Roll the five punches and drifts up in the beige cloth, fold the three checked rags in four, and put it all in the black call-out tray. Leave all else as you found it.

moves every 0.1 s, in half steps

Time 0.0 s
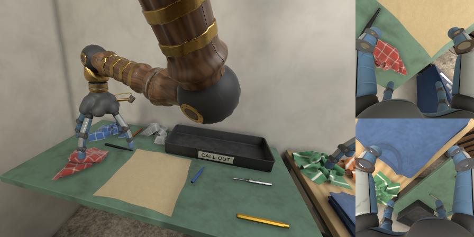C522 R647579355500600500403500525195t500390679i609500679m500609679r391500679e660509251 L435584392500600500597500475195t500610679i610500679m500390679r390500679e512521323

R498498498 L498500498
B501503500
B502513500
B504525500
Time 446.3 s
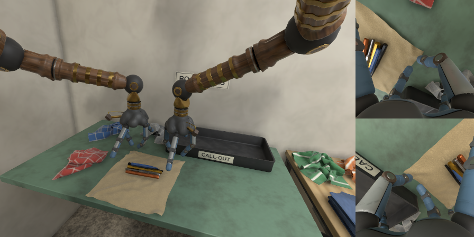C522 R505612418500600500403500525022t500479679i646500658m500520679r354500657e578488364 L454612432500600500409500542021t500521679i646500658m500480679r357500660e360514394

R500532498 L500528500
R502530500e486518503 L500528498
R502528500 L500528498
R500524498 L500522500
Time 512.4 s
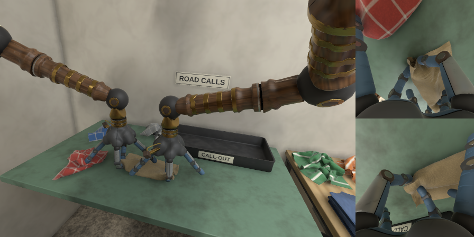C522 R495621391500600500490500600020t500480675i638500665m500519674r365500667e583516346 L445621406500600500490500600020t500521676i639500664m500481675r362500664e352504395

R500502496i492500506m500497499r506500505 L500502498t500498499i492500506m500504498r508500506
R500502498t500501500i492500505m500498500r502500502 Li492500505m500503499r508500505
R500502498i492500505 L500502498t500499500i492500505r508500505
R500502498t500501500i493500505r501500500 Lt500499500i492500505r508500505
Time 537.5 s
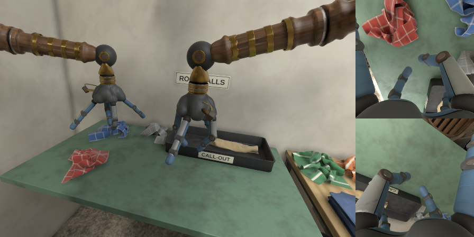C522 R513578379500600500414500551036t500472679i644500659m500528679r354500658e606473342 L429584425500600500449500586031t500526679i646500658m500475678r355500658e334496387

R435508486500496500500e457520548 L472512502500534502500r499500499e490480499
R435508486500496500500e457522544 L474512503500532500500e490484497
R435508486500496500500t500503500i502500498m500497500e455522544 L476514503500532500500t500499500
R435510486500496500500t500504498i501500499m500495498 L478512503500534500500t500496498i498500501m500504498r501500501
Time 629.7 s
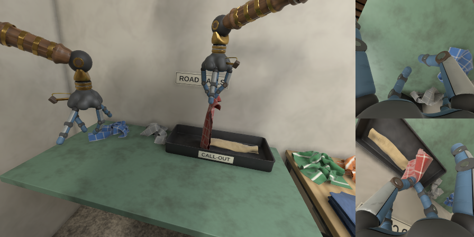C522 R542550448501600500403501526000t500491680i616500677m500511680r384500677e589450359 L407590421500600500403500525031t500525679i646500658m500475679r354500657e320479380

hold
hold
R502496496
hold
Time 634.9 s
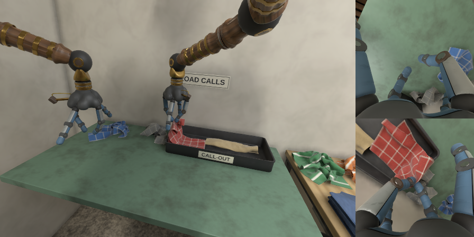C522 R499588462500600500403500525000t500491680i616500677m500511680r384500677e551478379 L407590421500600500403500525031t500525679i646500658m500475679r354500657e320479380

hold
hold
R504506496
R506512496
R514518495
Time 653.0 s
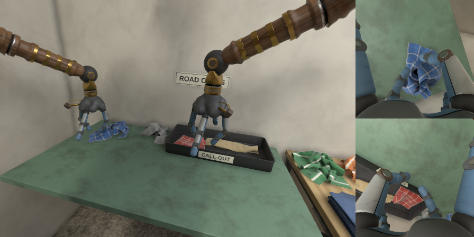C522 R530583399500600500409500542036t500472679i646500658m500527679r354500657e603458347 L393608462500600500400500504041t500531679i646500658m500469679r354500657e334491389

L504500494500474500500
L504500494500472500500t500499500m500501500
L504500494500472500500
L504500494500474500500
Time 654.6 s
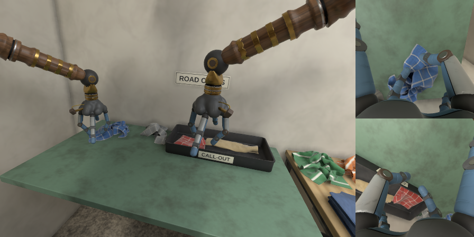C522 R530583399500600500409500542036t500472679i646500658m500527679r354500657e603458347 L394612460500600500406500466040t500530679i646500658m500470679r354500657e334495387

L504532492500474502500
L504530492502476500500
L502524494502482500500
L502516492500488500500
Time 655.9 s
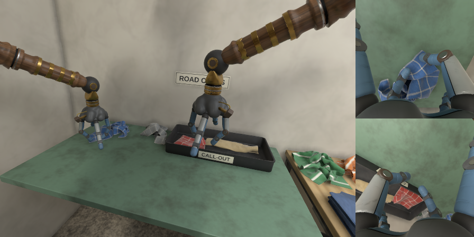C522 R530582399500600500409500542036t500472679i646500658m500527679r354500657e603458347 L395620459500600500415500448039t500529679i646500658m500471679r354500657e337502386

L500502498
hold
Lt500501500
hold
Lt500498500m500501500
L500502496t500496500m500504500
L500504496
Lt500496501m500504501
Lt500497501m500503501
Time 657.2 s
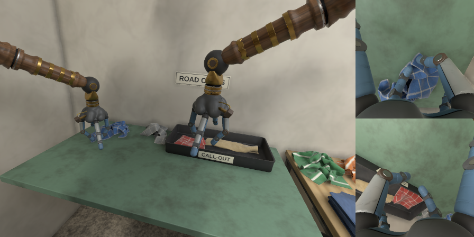C522 R530583399500600500409500542036t500472679i646500658m500527679r354500657e603458347 L395620459500600500415500448019t500519678i646500658m500480678r354500657e337502386

Lt500496501m500504501
Lt500496501m500504501
Lt500496501m500504501
Lt500495500m500505500
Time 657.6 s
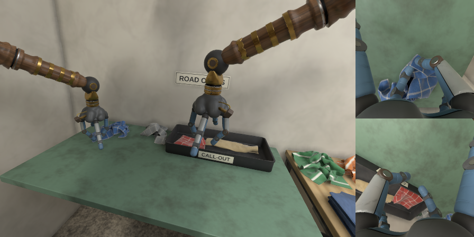C522 R530583399500600500409500542036t500472679i646500658m500527679r354500657e603458347 L395620459500600500415500448007t500513679i646500658m500486679r354500657e337502386

Lt500495500m500505500
Lt500495500m500505500
Lt500498500m500501500
L500504498t500496498i499500501m500506497r501500501
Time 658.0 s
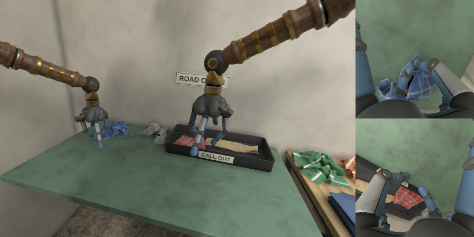C522 R530582399500600500409500542036t500472679i646500658m500527679r354500657e603458347 L395620459500600500415500448001t500509680i646500658m500488680r354500657e337502386

Lt500492495i495500504m500512493r505500504
Lt500491495i491500508m500513493r509500508
hold
Li492500506r508500506
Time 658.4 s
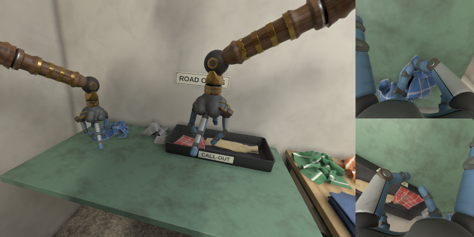C522 R530583399500600500409500542036t500472679i646500658m500527679r354500657e603458347 L395620459500600500415500448000t500509679i638500664m500489679r362500664e337502386

Li492500506r508500506
Li492500506r508500506
Lt500490494i492500505m500515492r508500505
Lt500488493i495500503m500517490r505500503
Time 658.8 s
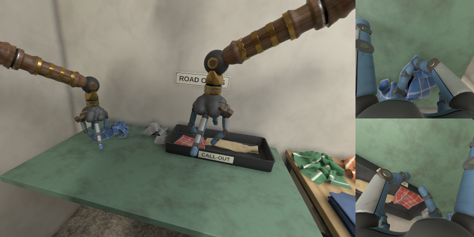C522 R530582399500600500409500542036t500472679i646500658m500527679r354500657e603458347 L395620459500600500415500448000t500509679i628500671m500489679r371500671e337502386

Li498500501r502500501
L500504496i496500502r504500502
Lr505500503
Li495500503
Li495500502r504500502
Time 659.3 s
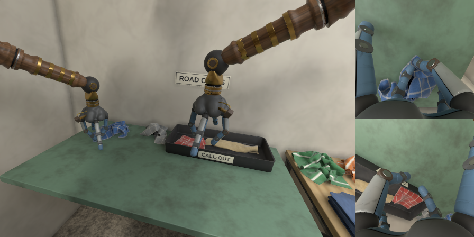C522 R530583399500600500409500542036t500472679i646500658m500527679r354500657e603458347 L395620459500600500415500448000t500509679i623500674m500489679r377500674e337502386

L500496498
L502486498
L504472500500502500500i496500502r502500501
L508448500500504500500i496500502r503500501
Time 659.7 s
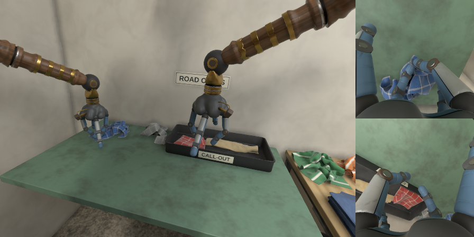C522 R530583399500600500409500542036t500472679i646500658m500527679r354500657e603458347 L396616460500600500414500449000t500509679i618500676m500489679r380500675e336500386

L512428501500506500500e493462512
L514420499500506500500e493456514
L514420499500504500500r503500501e495458512
L514422499500504500500e497460512
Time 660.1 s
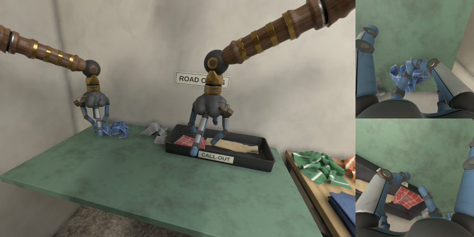C522 R530582399500600500409500542036t500472679i646500658m500527679r354500657e603458347 L398599460500600500412500452000t500509679i616500677m500489679r383500677e333491388

L514422499500504500500e497464510
L514422497502504500500e494462506
L514422495506506498500e490458503
L516422495508508498500
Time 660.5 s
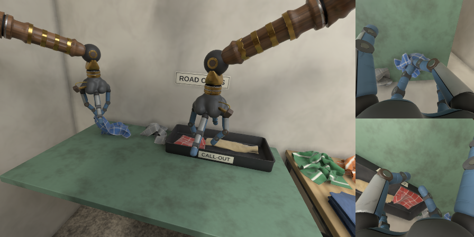C522 R530583399500600500409500542036t500472679i646500658m500527679r354500657e603458347 L401582460500600504410502456000t500509679i616500677m500489679r384500677e329481388

L516422495508508498500
L516422495510508499500
L514424493508508498500e490458497
L514422495508508498500
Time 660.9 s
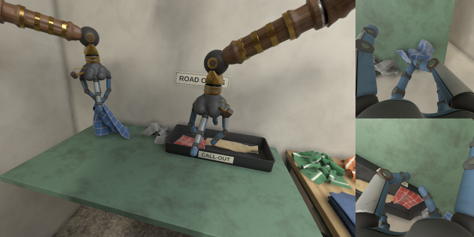C522 R530582399500600500409500542036t500472679i646500658m500527679r354500657e603458347 L404567459502599510408506461000t500509679i616500677m500489679r384500677e325472386

L516422495508506498500
L516422495508506498500
L516422495506506498500e500460502
L516424493506506498500e500460502
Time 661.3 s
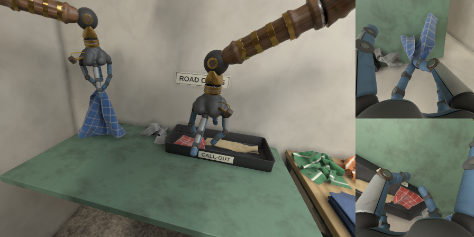C522 R530583399500600500409500542036t500472679i646500658m500527679r354500657e603458347 L408550459503599516406509466000t500509679i616500677m500489679r384500677e323463385

Re498500504 L516422493508506498500e502460500
L516424493506506500500e504462502
L516422493506506500500e502464500
L518422495506506498500e506464502
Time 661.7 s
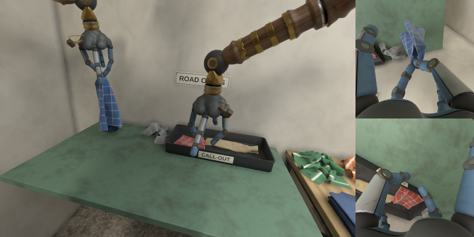C522 R530582399500600500409500542036t500472679i646500658m500527679r354500657e603458347 L412531458505597522405511472000t500509679i616500677m500489679r384500677e322454384

L516426495506506498500e504464500
L514442495506504498500
L510458495
L504478496
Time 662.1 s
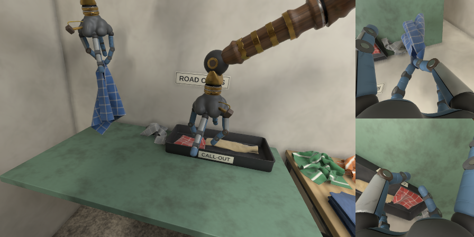C522 R530583399500600500409500542036t500472679i646500658m500527679r354500657e603457347 L414520458506597525404513474000t500509679i616500677m500489679r384500677e322447383

L502494498500502500500
hold
L502498496
hold
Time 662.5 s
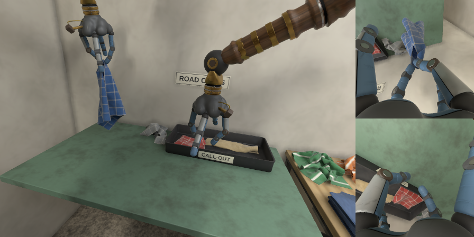C522 R530583399500600500409500542036t500472679i646500658m500527679r354500657e603457347 L414520458506597525404513475000t500509679i616500677m500489679r384500677e322447383

hold
hold
hold
hold
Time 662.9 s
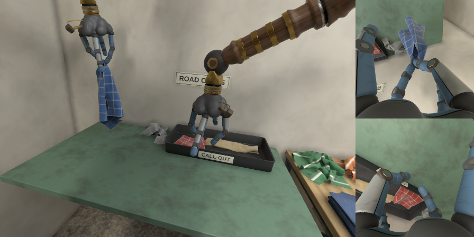C522 R530583399500600500409500542036t500472679i646500658m500527679r354500657e603457347 L414520458506597525404513475000t500509679i616500677m500489679r384500677e322447383

hold
hold
hold
hold
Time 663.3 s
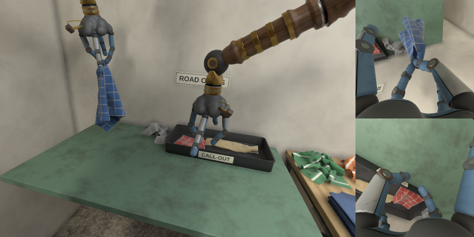C522 R530583399500600500409500542036t500472679i646500658m500527679r354500657e603457347 L414520458506597525404513475000t500509679i616500677m500489679r384500677e322447383

hold
hold
hold
hold
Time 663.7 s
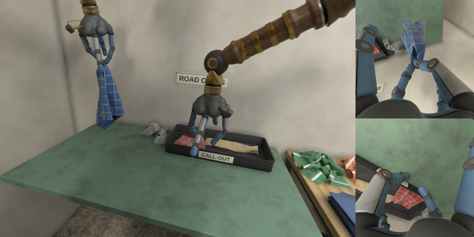C522 R530583399500600500409500542036t500472679i646500658m500527679r354500657e603457347 L414520458506597525404513475000t500509679i616500677m500489679r384500677e322447383

hold
hold
hold
hold
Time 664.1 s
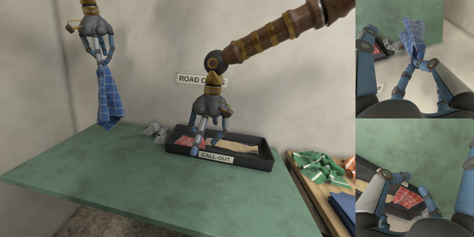C522 R530583399500600500409500542036t500472679i646500658m500527679r354500657e603457347 L414520458506597525404513475000t500509679i616500677m500489679r384500677e322447383

hold
hold
hold
hold
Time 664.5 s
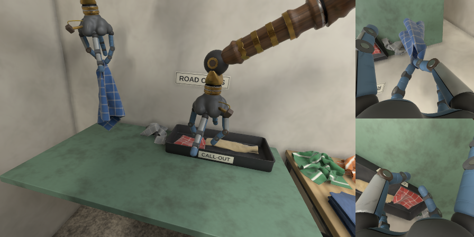C522 R530583399500600500409500542036t500472679i646500658m500527679r354500657e603457347 L414520458506597525404513475000t500509679i616500677m500489679r384500677e322447383

hold
hold
hold
hold
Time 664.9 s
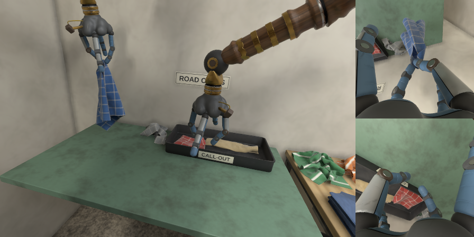C522 R530583399500600500409500542036t500472679i646500658m500527679r354500657e603457347 L414520458506597525404513475000t500509679i616500677m500489679r384500677e322447383

hold
hold
hold
hold
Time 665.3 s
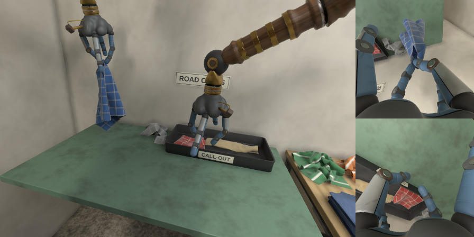C522 R530583399500600500409500542036t500472679i646500658m500527679r354500657e603457347 L414520458506597525404513475000t500509679i616500677m500489679r384500677e322447383

hold
hold
hold
hold
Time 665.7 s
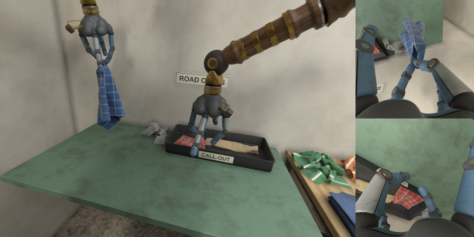C522 R530583399500600500409500542036t500472679i646500658m500527679r354500657e603457347 L414520458506597525404513475000t500509679i616500677m500489679r384500677e322447383

hold
hold
hold
hold
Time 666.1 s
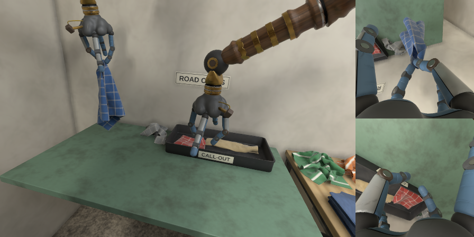C522 R530583399500600500409500542036t500472679i646500658m500527679r354500657e603457347 L414520458506597525404513475000t500509679i616500677m500489679r384500677e322447383

hold
hold
hold
hold
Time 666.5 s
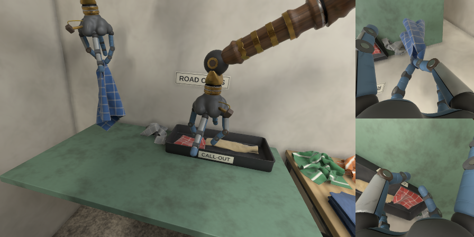C522 R530583399500600500409500542036t500472679i646500658m500527679r354500657e603457347 L414520458506597525404513475000t500509679i616500677m500489679r384500677e322447383

hold
hold
hold
L511498489500494500500
L523498477500490498500
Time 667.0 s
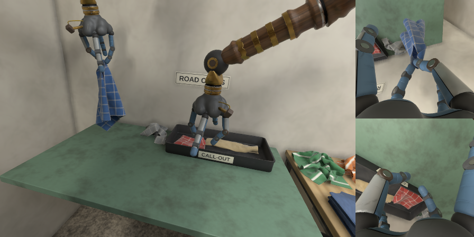C522 R530583399500600500409500542036t500472679i646500658m500527679r354500657e603457347 L415520457506597525405513473000t500509679i616500677m500489679r384500677e322447383

L538496464498484496500e519496517
L549496455498478496500e523494521
L555496451498476496500e527498526
L555496451496476494500e532498528
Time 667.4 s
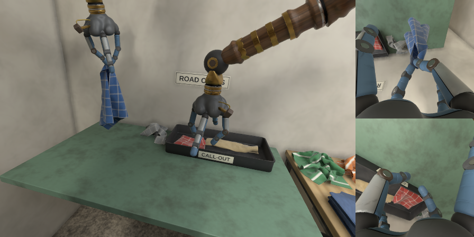C522 R530582399500600500409500542036t500472679i646500658m500527679r354500657e603457347 L425519448505597525410516459000t500509679i616500677m500489679r384500677e326446386

L555496451496474494500e532496528
L555496451496474494500e532498528
L553498451496474494500e534498528
L553498451496472494500
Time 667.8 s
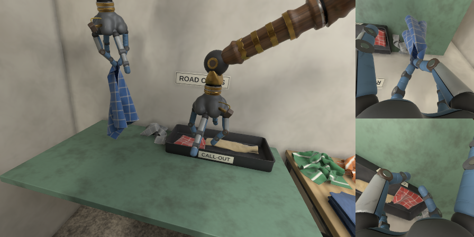C522 R530583399500600500409500542036t500472679i646500658m500527679r354500657e603457347 L436519438505597524421518441000t500509679i616500677m500489679r384500677e333444392

L553496451496472494500
L553498451496472492500
L551498451496470492500
L551498451494468494500e548500531
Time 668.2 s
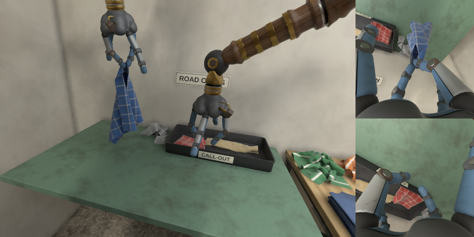C522 R530583399500600500409500542036t500472679i646500658m500527679r354500657e603457347 L448519428505597523438521425000t500509679i616500677m500489679r384500677e341445398

L549498453494468494500e546498529
L547500455496468492500e545502525
L545500454496470492500e545502523
L545500452496472494500
